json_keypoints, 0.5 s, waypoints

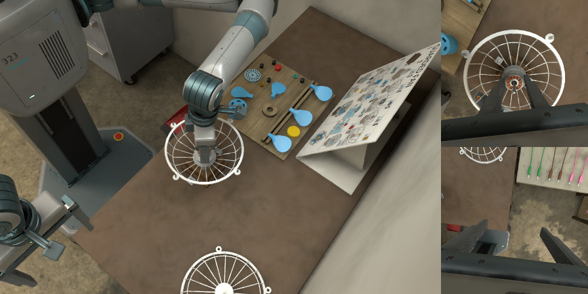R 508 -269 236, 0 0 -100, 0 -100 0, 128. L 529 142 99, 0 0 -100, 69 -73 0, 46. Base. Camera 841 -210 952, -29 40 -87, 78 63 3
{"right": {"points": [508.7, -268.9, 356.4, 508.3, -194.9, 236.3, 508.3, -342.9, 236.4]}, "left": {"points": [529.3, 142.1, 219.3, 551.5, 117.8, 99.2, 506.0, 165.9, 99.3]}, "base": [0.0, 0.0, 0.000]}

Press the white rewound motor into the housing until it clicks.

{"right": {"points": [508.2, -268.9, 356.8, 507.9, -195.0, 236.7, 508.0, -343.0, 236.9]}, "left": {"points": [529.1, 142.2, 234.4, 551.1, 118.0, 114.3, 505.7, 166.0, 114.5]}, "base": [0.1, 0.1, 0.000]}
